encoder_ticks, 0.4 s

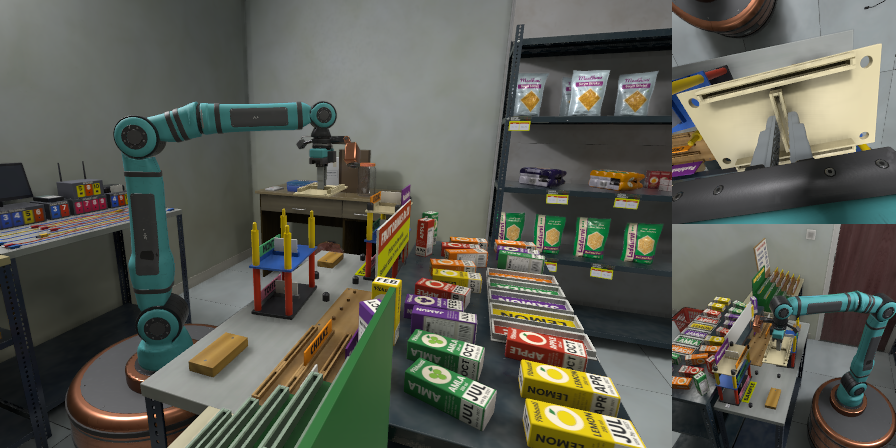R joints -65 -5 92 0 93 28, 287 490 295, 0 0 -100, -60 80 1, 12. Base. Camera 1304 -169 458, -79 56 -24, 57 82 1
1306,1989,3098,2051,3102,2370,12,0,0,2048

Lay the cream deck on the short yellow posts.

1436,1937,3148,2047,3101,2223,0,0,0,2048
